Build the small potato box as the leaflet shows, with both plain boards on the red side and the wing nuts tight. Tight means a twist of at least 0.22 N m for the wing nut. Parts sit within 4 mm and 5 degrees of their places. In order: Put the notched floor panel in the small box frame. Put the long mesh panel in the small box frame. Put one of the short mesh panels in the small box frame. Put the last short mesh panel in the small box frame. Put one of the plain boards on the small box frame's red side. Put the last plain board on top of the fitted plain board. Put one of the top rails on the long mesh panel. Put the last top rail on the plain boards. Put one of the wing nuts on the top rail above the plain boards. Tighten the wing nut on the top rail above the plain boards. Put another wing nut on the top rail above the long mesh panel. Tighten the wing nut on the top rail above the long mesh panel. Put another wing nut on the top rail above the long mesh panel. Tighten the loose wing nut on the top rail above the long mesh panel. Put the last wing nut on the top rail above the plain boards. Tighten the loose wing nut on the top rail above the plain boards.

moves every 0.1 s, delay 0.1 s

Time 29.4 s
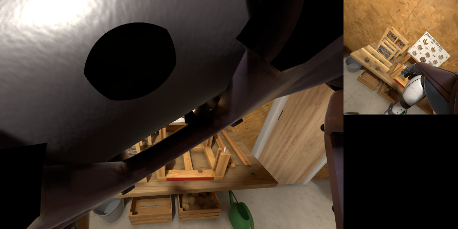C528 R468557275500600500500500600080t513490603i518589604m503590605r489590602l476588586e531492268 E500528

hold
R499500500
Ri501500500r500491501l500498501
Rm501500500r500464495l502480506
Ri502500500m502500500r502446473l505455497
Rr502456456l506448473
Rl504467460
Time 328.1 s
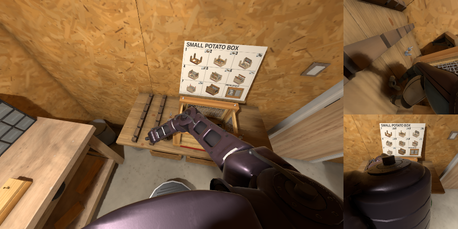C555 R495684336533594489521504598020t513517604i513562605m505537563r492534555l482533550e520592308 E489554

hold
R500499499
Rt500506500i500495500
hold
Ri500494500e503503499
Rt500505500i500494500
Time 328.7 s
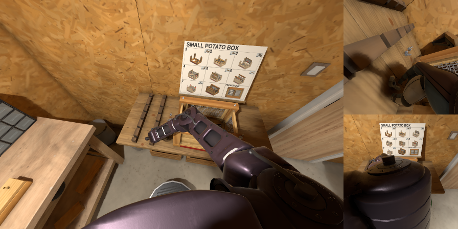C555 R495684336533594489521503598012t513522604i513557606m505537563r492534555l482533550e521592308 E489554

Rt500504500i500494500
Rt500504500i500494500
Rt499504500i500494500
Rt500504500i501494500
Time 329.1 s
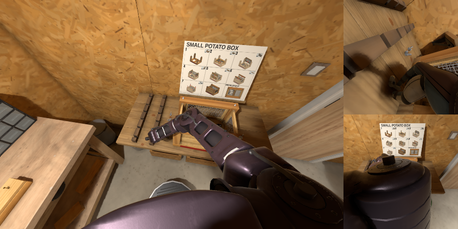C555 R495684336533594489521504598004t513526605i513550606m505537563r492534555l482533550e521593307 E489554

Rt500505500i501494500
Rt500505500i501494499
Rt500505500
Rt500502500
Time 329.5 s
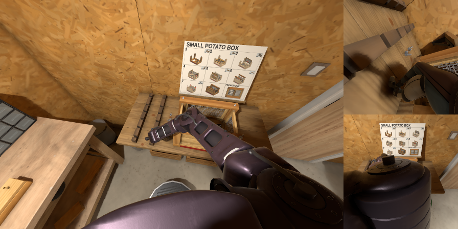C555 R495684336533594489521504598000t513531605i514545606m505537563r492534555l482533550e521593308 E489554

Rt501505498i501494498m500500499
Rt501509496i501490496m500500497r500500498l500500498
Rt501512495i502487495l501500498
Rm500500497r500500498
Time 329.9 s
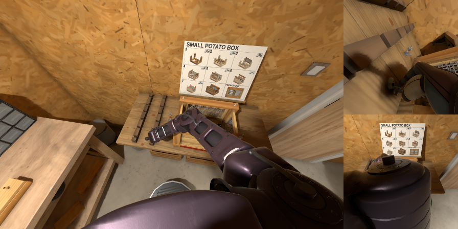C555 R495684336533594489521503598000t512532604i514543605m505537560r492534553l482533548e521593307 E489554

Rm500500497r500500498l501500498
Rt502511496r500500498
R499498499m500500497r500500498l500500498
R495488500
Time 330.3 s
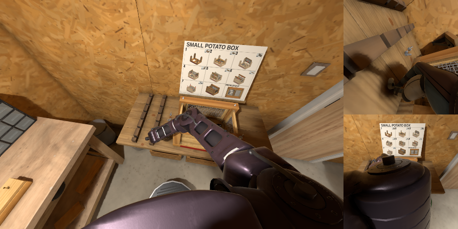C555 R495684336533594489521504598000t512532604i514543605m505537557r492534552l483533547e521593308 E489554

R492479501501500499500m500500498r500500498l500500498
R492478502m500500498r500500498
R493482501
R496490500m500500498r500501498l500501498
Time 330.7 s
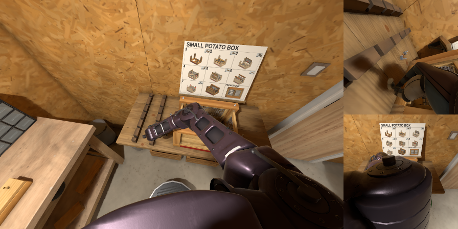C555 R491675337534594490521502598000t512532604i514543605m505537554r492534549l482533545e522587311 E489554

hold
R500499499
hold
R500497500499500501500m500501499r499501499l500501499
R500486505495499505500
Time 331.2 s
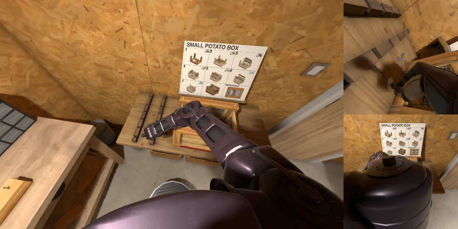C555 R492674337534594490521503598000t512532604i514543605m505537553r492535548l482534543e522587311 E489554

R500472511491498510500
R502458518486497514500e536462521
R502448522482496518500e544457518
R502443524480495520500e544461512
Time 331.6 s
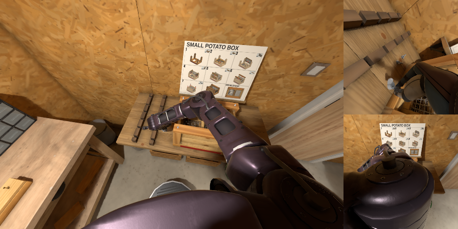C555 R492658343515595472514526596000t512532604i514543605m505538553r491536547l482535542e537572319 E489554

R503443524481495519500e540469505
R508444523484493518500e537475501
R517448522487490517500e537480497
R531456520495486514500
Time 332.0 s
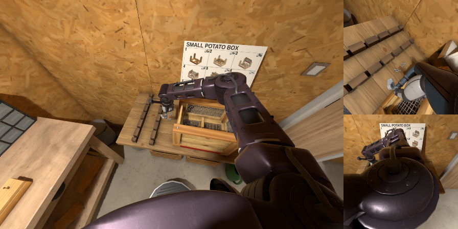C555 R495634353495587450493549587000t512532604i514543605m505538553r491536547l482535542e553561320 E489554

R544465516503483510500
R552476510510482505500
R556484507515481502500
R557488505517481501500e549494474
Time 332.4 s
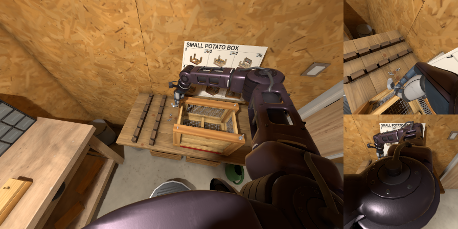C555 R514623359498591458468539586000t512532604i514543605m505538553r491536547l482535542e575557313 E489554

R557490504517481501500e547495470
R558490504518481501500e543497468
R558491505518481501500e540499464
R559491504517482500500
